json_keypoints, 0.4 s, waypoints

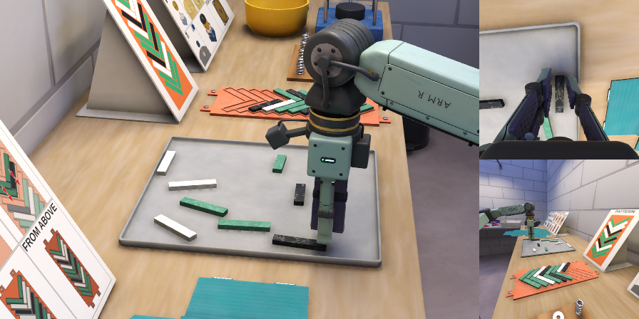R 573 246 42, 0 0 -100, 8 100 0, 21. Base. Camera 563 1111 586, 13 -88 -46, -99 -15 1
{"arm": {"points": [573.1, 246.2, 161.9, 571.7, 225.2, 41.9, 574.9, 266.5, 41.8]}, "base": [0.0, 0.0, 0.000]}

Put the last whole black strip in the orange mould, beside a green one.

{"arm": {"points": [575.9, 244.4, 145.4, 574.4, 223.9, 25.3, 577.6, 265.2, 25.4]}}
